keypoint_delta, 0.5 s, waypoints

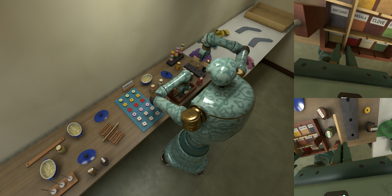R 494 885 1043, 0 100 0, 73 0 68, 4. L 318 1027 779, 7 100 -6, 73 -1 68, 16. Base. Camera 1958, 2 82 58, 100 -2 0

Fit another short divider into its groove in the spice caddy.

R500500500504500503497500497 L502500501485500491509499512
